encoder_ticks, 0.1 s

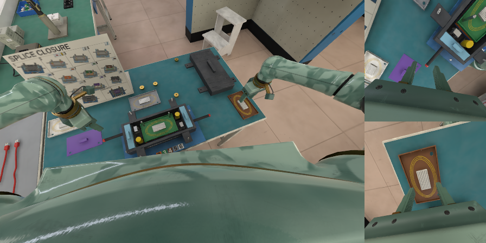R joints 60 60 -81 88 97 -81 -145, 446 -392 63, 1 1 -100, -29 96 0, 54. L joints 43 73 -59 126 99 -99 31, 333 329 148, 0 -1 -100, -77 -64 0, 42. Torso joints 401. Base. Camera 104 -6 614, 40 -4 -92, -10 -99 0
2731,2732,1128,3044,3146,1131,401,54,2541,2881,1374,3486,3173,918,2403,42,401,0,0,2048

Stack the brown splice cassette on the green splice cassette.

2727,2731,1128,3040,3142,1137,399,54,2542,2881,1374,3487,3173,918,2403,42,401,0,0,2048
